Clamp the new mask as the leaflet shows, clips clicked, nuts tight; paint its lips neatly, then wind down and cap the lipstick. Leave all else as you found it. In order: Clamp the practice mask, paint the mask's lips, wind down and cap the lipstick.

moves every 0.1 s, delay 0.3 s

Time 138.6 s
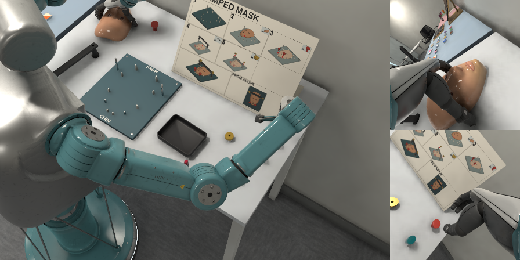C558 R568764416500600500529500596044t515517624i524576625m506576625e509743356 L433791550496600501595504469096t515524617i521387620m504385620e395724516

Li500505503m500506503
Lt500495503i500506503m500506503
Lt500493503i500502500m500507502
Lt500497501m500507502
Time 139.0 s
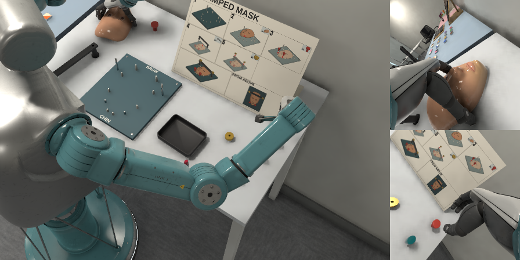C558 R568764416500600500529500596044t515517624i524576625m506576625e509743356 L433790550496600501595504469096t515522618i521390623m504388623e395724516

Lm500508501
hold
hold
Lt500495502i500503501m500501500
Lt500490504i500505502m500502501
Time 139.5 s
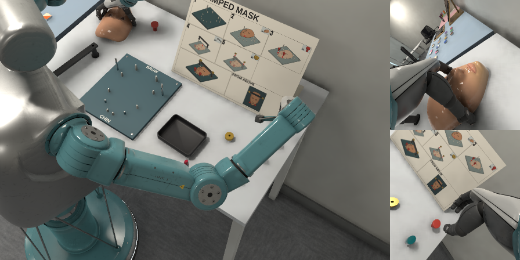C558 R568764416500600500529500596044t515517624i524576625m506576625e509743356 L432790550495600502595505469096t515522618i521393624m504392624e395723516

Lt500486505i499508503m500504501
Lt500486504i499509503m500505501
Lm500506501
hold
Lt499489503m500507501
hold
L499503500
L499500500
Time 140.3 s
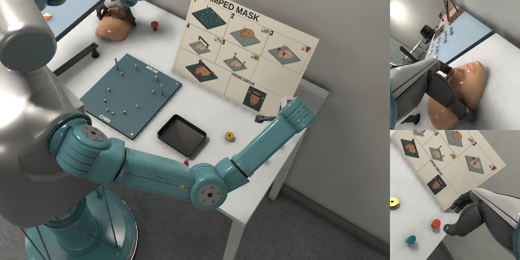C558 R568764416500600500529500596044t515517624i524576625m506576625e509743356 L433790550496600501595504469096t516519620i521393624m504390624e395723516

L500496500
L500487499500501500500
L501476498500503500500
L501466496500508500500e491474508
L501462494500513500500e488465509
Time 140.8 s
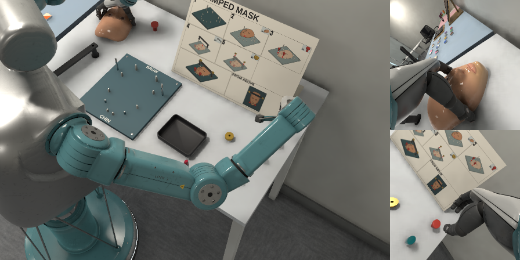C558 R568764416500600500529500596044t515517624i524576625m506576625e509743356 L433788550496600501595504468096t516518620i521393624m504391624e394722517

L502464488500518501500t498490502i500510503e485468508
L503470482500522501500e484477507
L504478478499526500500e483481506
L504484476499529500500
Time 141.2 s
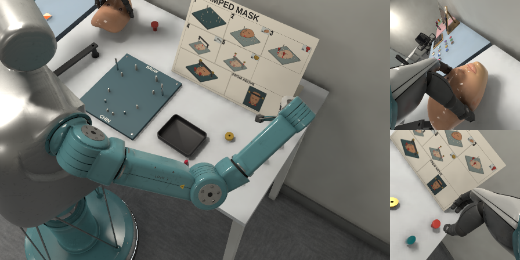C558 R568764416500600500529500596044t515517624i524576625m506576625e509742356 L433775548497600502589504455096t516518620i521393624m504391624e390713519

L505489473500531500500
L506492470500532500500
L506494469499532501500
L506496469499531501500e489490502
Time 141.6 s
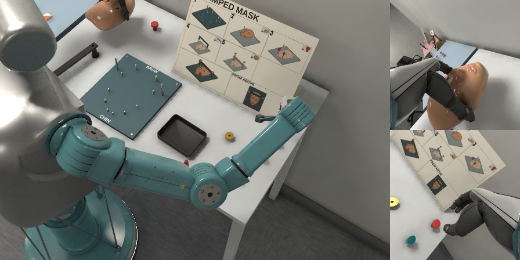C558 R568764416500600500529500596044t515517624i524576625m506576625e509742356 L435766539497600504565504424096t515518620i522393624m504391624e383704522

L506497470499531500500
L506498470499531500500t498491502
L506500469500531500500
L506500468500532500500
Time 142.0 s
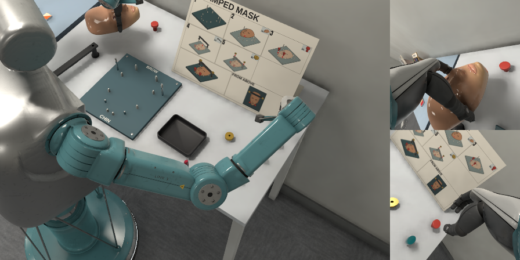C558 R568764416500600500529500596044t515517624i524576625m506576625e509743356 L437763525499600504523505403096t515518620i522393624m504391624e378701523

L506500467499532500500e492495501
L506500467499531500500e493496501
L507500467499531500500e495497500
L507500467499532500500e493497501
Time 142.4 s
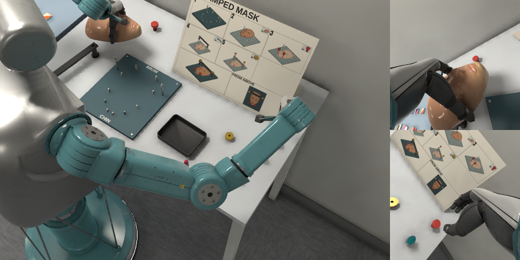C558 R568764416500600500529500596044t515517624i524576625m506576625e509743356 L440763512501600505476505403096t515518620i522394624m504391624e374699524

L506499467500532500500
L506500467500531500500
L507500468499531500500
L506501468499531500500e496499501
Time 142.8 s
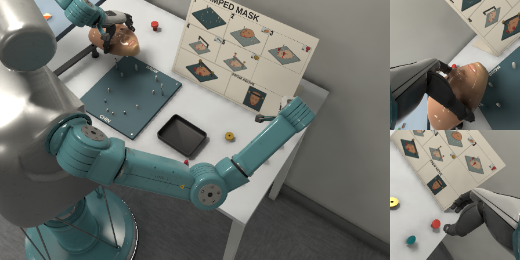C558 R568764416500600500529500596044t515517624i524576625m506576625e509742356 L443763498502600504435504424096t515518620i522394624m504391624e372698524

L506502469499532500500t499492502i499511503m501507502e498500500
L506504471499532500500e499500500
L506506472499531500500e500500501
L506506474499531500500e504498499
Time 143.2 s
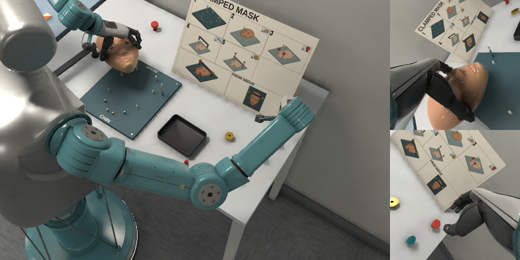C558 R568764416500600500529500596044t515517624i524576625m506576625e509743356 L446764482503600502405504468096t515519620i522394624m504391624e371698524

L505508476499532500500e505497499
L505510478499531500500
L504513480499529500500
L504516481500527500500
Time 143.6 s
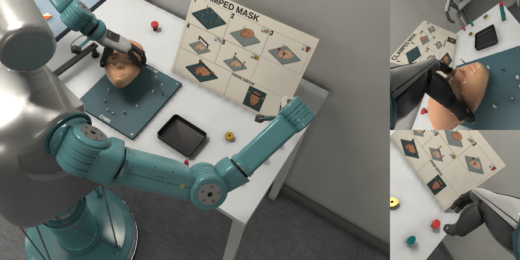C558 R567764416500600500529500596044t515517624i524576625m506576625e509743356 L448766471504600500401504514096t515520620i521395624m505392625e372697524

L503522484500522500500
L502526488500515500500
L501518494499508500500e512506497
Le505500498
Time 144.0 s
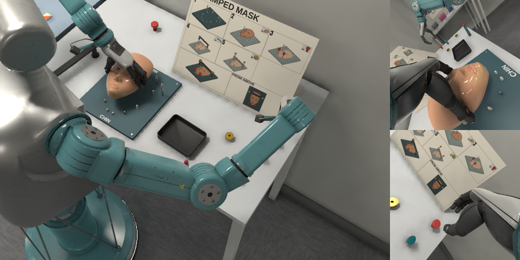C558 R568764416500600500529500596044t515517624i524576625m506576625e509742356 L450773463503600498414503551096t515520620i521395624m505392625e380697522

L500500500
hold
hold
L499505499501499500500
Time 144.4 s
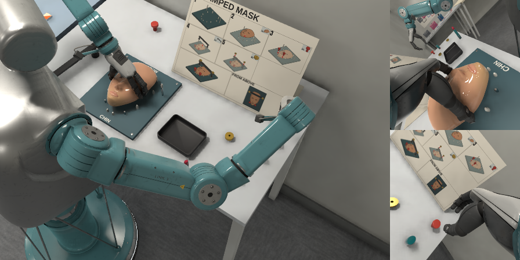C558 R568764416500600500529500596044t515517624i524576625m506576625e509743356 L450778461503600497418504557096t515520620i521395624m505392625e383698521

L499511498501498499500
L499514498
L499513499
L500513500
L500513500
